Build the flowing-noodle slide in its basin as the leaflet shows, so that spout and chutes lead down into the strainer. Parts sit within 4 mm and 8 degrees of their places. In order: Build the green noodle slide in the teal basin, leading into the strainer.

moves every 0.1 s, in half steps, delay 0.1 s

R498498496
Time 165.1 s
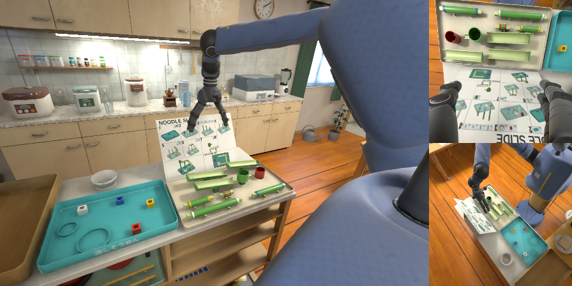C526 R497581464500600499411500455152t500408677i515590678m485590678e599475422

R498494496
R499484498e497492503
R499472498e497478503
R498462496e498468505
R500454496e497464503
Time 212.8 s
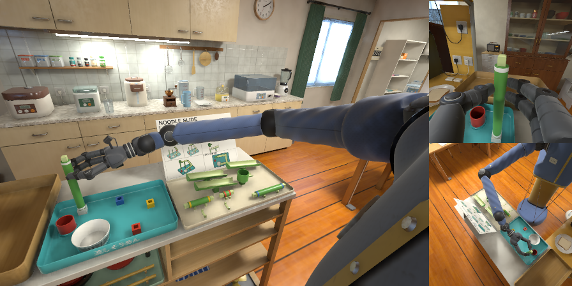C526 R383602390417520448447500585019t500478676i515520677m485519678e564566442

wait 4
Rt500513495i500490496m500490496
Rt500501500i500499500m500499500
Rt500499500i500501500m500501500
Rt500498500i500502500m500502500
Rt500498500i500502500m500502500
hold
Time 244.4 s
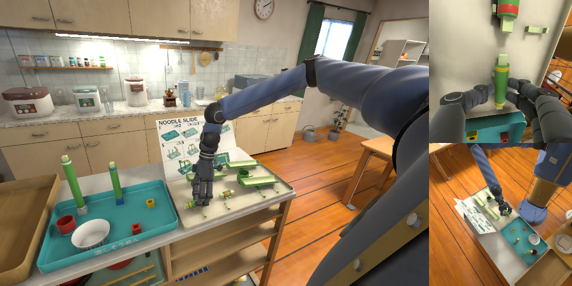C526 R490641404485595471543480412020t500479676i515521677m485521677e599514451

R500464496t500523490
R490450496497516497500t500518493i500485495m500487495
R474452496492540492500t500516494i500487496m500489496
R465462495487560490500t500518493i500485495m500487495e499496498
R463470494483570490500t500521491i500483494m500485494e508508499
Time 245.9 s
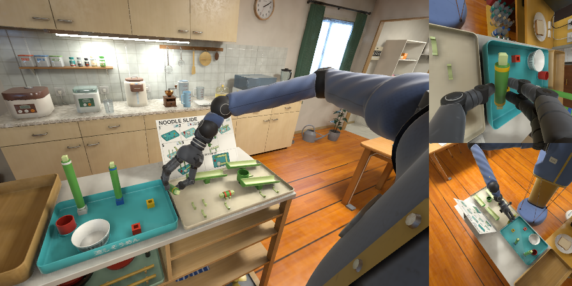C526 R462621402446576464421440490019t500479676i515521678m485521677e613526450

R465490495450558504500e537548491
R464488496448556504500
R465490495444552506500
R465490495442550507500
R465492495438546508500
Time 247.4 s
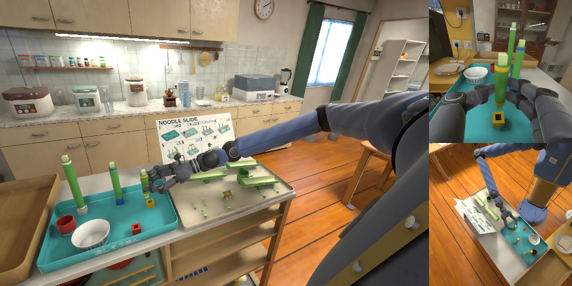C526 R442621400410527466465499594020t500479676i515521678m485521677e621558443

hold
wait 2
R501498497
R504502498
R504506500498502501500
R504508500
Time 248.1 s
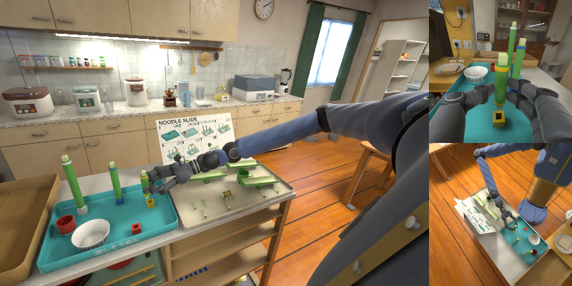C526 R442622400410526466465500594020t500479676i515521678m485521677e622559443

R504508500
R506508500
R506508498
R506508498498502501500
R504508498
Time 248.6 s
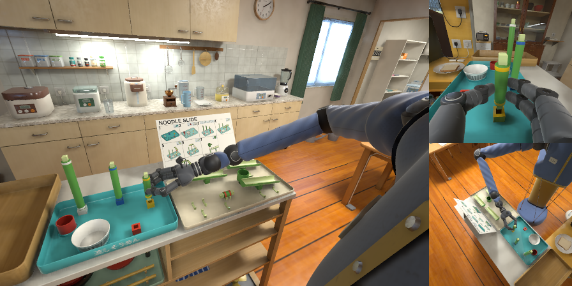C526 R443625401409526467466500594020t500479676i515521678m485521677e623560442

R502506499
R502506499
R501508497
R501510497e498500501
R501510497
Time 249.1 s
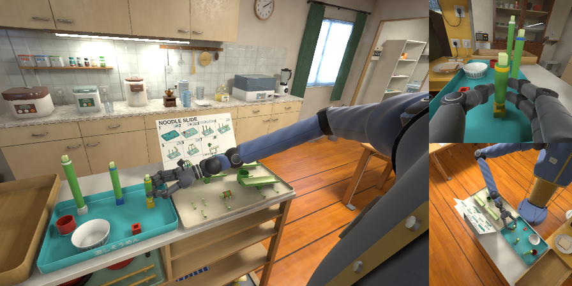C526 R444627401409525467466501594020t500479676i515521678m485521677e622561442

R499508498
R500508496
R500508496
R500508496
R499508498
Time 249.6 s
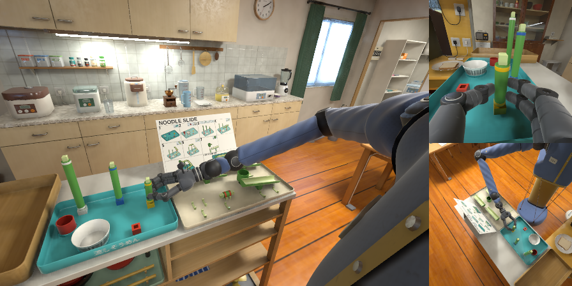C526 R444631401409525467466501594020t500479676i515521678m485521677e622563442

R499506498
Rt500518493i500485494m500486495
Rt500520492i500483494m500484494
Rt500523490i500481492m500483493
R499498498
hold
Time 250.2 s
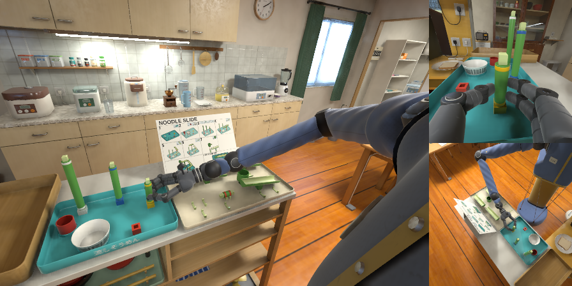C526 R444631401409525467466501594019t500479676i515521678m485520677e622563442

Ri500481493
R501498497
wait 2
Rt500516494i500487496m500488496
Rt500505499i500496499m500496499
Rt500499500i500501500m500501500
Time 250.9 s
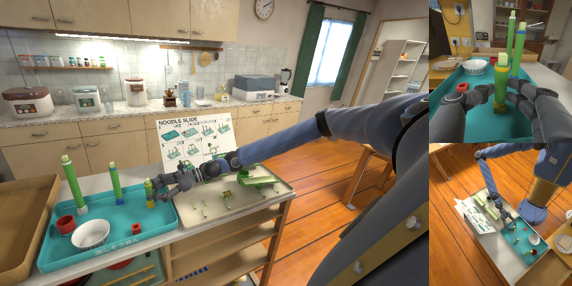C526 R444631401409525467467501594020t500478676i515521678m485521677e622563442

Rt500498500i500502500m500502500
Rt500498500i500502500m500503500
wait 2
Rm500500499
R504494498m500499500
R520486507502500499500
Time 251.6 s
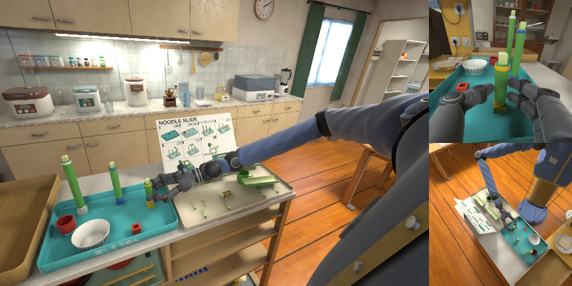C526 R444631401409525467467501594025t500476676i515524678m485523677e622563442

R538478512508498499500t500499500i500501500m500501501
R549478514529490497500t500498500
R554480514548482495500t500498500i500502500m500502500
R555482512560476494500i500501500
R554484510566472492500t500499500m500501500e532436504
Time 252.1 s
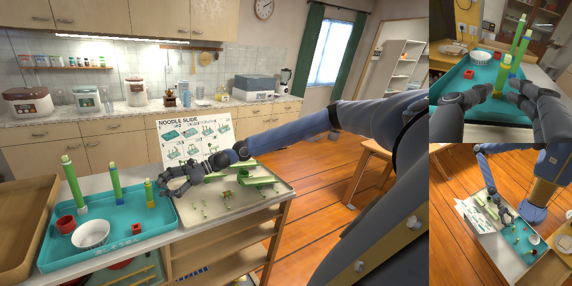C526 R458627406413538468456472585029t500474676i515525678m485525678e633551442

R551486509568468491500e521438504
R551488507566464492500e516448502
R551488507563460491500e516450502
R551490507561458490500
R550488510561454490500
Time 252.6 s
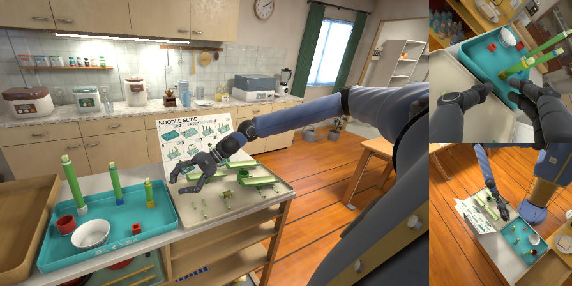C526 R473625409427562472432436536030t500473676i515525678m485525678e639536442

R551492507559452491500
R551492507554448490500
R552494506553446491500
R551494507551444492500
R551496507548442491500e499470503
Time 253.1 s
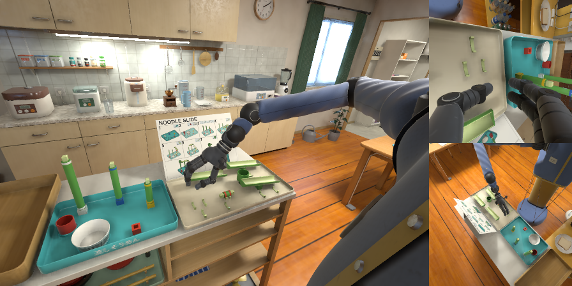C526 R488624412443579477429439465030t500473676i515525678m485525678e641529442

R553496508546440490500
R553498508542438491500
R551498509540438492500
R553500508538436493500
R552500506536434492500e502486499
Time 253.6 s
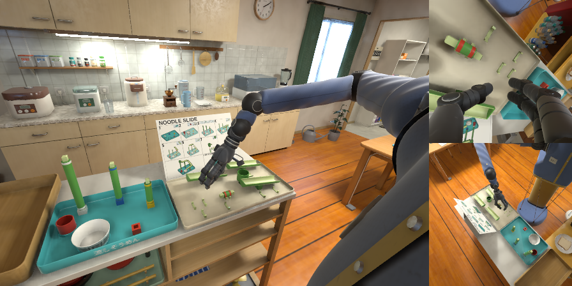C526 R503625415459590483464467413030t500473676i515525678m485525678e643524442

R552502506532432493500e506484498
R553502508530430494500e512488497
R553504508529432497500e518490492
R548506506525438498500e520496490
R541506505519446499500
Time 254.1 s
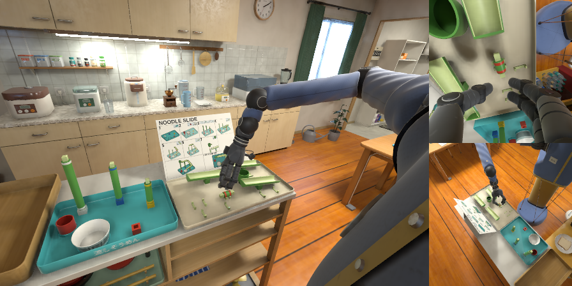C526 R518627418471595487525494403030t500473676i515525678m485525678e647521440

R529510503513462499500
R518512501506478500500
R510512498
R504508498502498499500
R501506497
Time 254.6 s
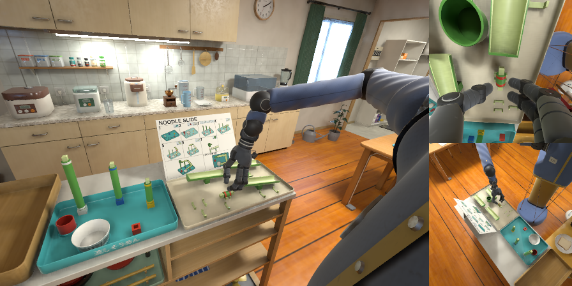C526 R523630419474596487544500410030t500473676i515525678m485525678e650522439

hold
hold
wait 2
R498516496
R498534494
R500536496
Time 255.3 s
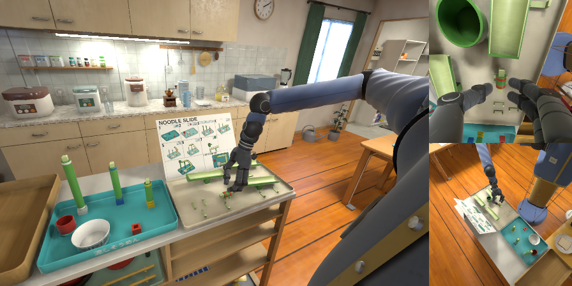C526 R523634418474596487544500410030t500473676i515525678m485525678e648523439

R501530497
R501522497
R500514496
R498506496
hold
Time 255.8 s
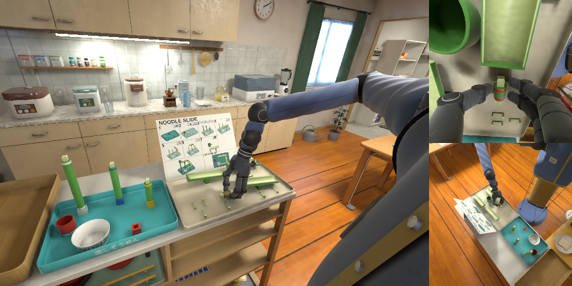C526 R523641418474596488544500410030t500473676i515525678m485525678e648525440

hold
Rt500499500i500495500m500496500
hold
R500500496i500495500m500496500
Ri500495500m500496500
Ri500495500m500496500
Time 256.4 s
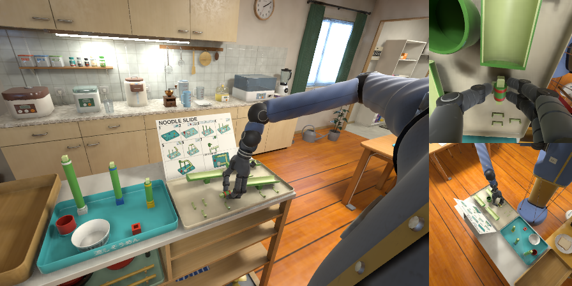C526 R523641418474596488544500410027t500472676i515521678m485521678e648525440

Rt500499500i500495500m500496500
Ri500495500m500495500
Ri500495500
Ri500499500m500495500
Ri500501500m500494500
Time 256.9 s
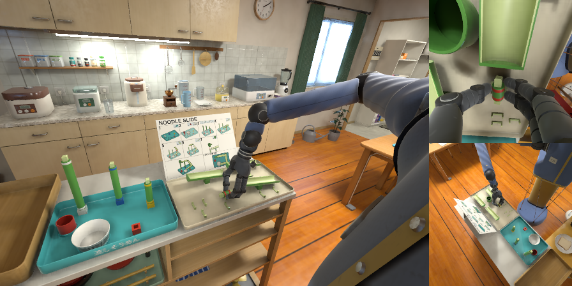C526 R523641418474596487544500410024t500471676i515516678m485518679e648525440

Rt500499501
Rm500493499
Rm500492499
Rm500492499
Rm500492499
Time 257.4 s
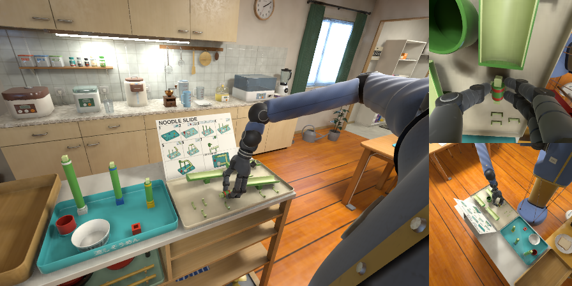C526 R523640418474596487544500410025t500469677i515517678m485516680e648525440

Rm500491499
hold
Rt500506498i500496499m500493497
Rt500507498m500492496
Rt500507498i500496499
R497490499i500497499m500492497
R497470497500502500500
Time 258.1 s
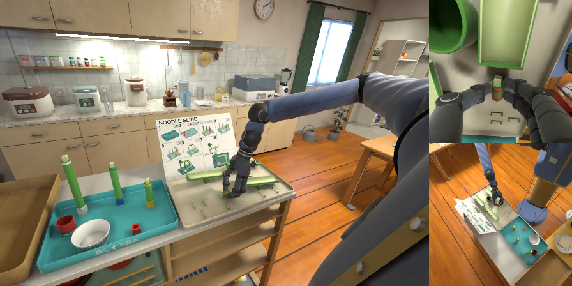C526 R523640418474596487544500410021t500472676i515515678m485515679e648525440

R485454489496516500500t500505499i500497499m500491497e497482503
R464454476490536498500t500506499i500497499
R447460466483550496500t500507498i500496498m500492497
R438470461476560499500t500508497m500491497
R436476460472566501500t500509497i500495498
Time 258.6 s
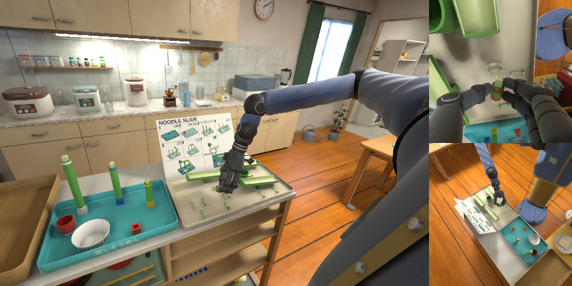C526 R512630412470594485509487401018t500472676i515513677m485513679e641522443

R438480461470566502500t500510497m500490496
R436482460468566502500i500495498m500489496e473508509
R436482460467564503500t500511497i500494498e477508507
R436484460463562505500t500512497i500493498m500488496e484514504
R438488461460562504500e488522503
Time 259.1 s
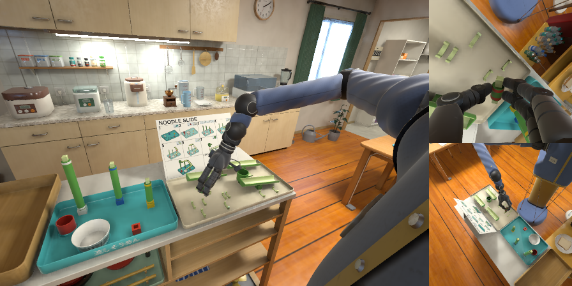C526 R493625401458588479451459423018t500473676i515513677m485513679e631525446

R438486461458560504500t500513496i500492497m500487495e490522502
R436488462457558505500e492526501
R436488462454556504500t500516495i500491497m500485494e492528501
R438490461452554505500e491532499
R438492461450552504500t500517494i500490496m500484493e496536500
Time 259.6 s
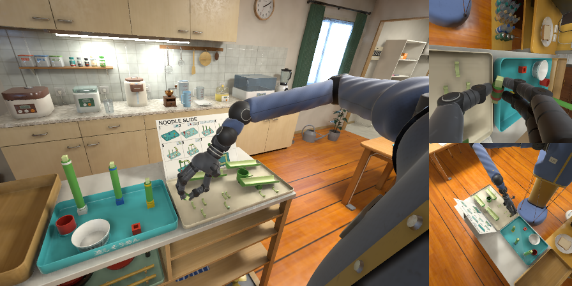C526 R475622390443577471424438482017t500473677i515512677m485513679e625531447

R439492463448550504500e495540498
R440494464445548503500t500518493i500488495m500483493e492544497
R439496463442546502500e492552497
R439496463441542503500t500520493m500482492e490552496
R441498462439540504500t500520492i500487494m500481491
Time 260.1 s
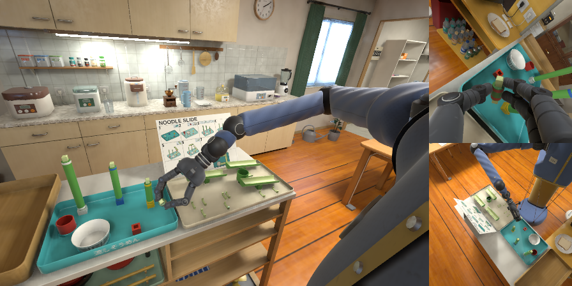C526 R457620380429559463431447549017t500473676i515512677m485513679e619543447

R441498462436536503500
R442500466434532502500t500522491i500486494m500480491
R446502468438528502500
R454506472444524502500t500523491i500485494m500479491e484562487
R466510475458518502500e486554486
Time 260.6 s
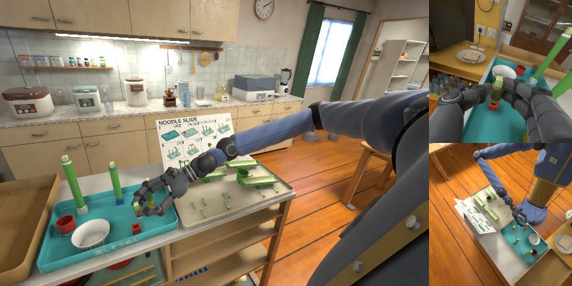C526 R442620371417536457450490586016t500474676i515512677m485513679e612560445

R479518485475510502500t500525490i500484493m500478490e491540489
R487518490490504502500e492526492
R496514495t500522491i500486494m500479491e498514496
R501510497499502503500t500517494i500489496m500483493e503508497
R501504497e504502498
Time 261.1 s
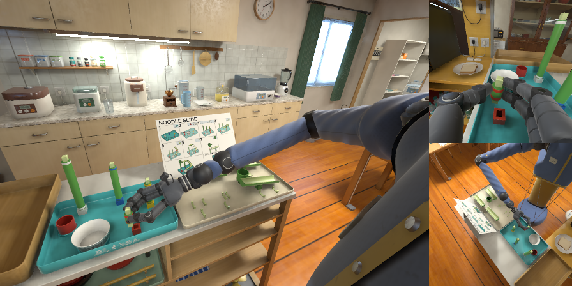C526 R438624369415530457455500589016t500474676i515512677m485513679e609566443

R499500498e502502499
Ri500489495e502502499
hold
hold
hold
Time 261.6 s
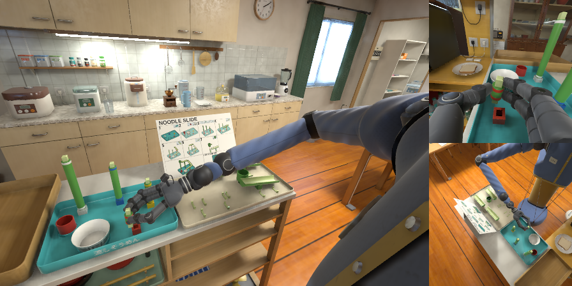C526 R438625369415530457455500589017t500473676i515512677m485513679e609566443

R505502507510492502500
R510506513518486506500
R510508513516486506500t500519493i500488495m500482492
R508510510510490504500t500518494i500489496m500483493
R503508503505494502500
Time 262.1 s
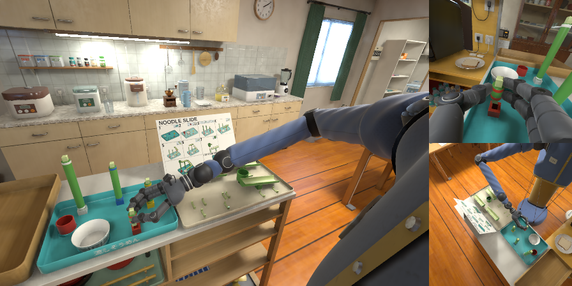C526 R440627372418531452447488584017t500473676i515512677m485513679e610564444

R499506498
R499504498
R501502497
hold
hold
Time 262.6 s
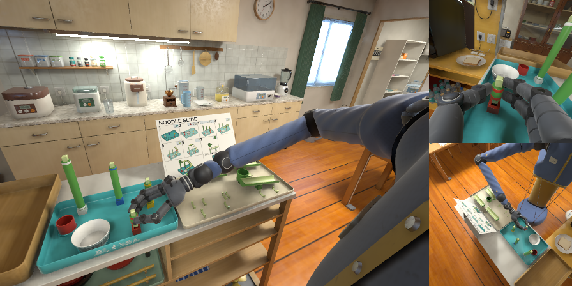C526 R440628372418531452446488583017t500473676i515512678m485513679e610564444

hold
R499500498
R499504498
R501508497
R501510497
R500510496
R498508496
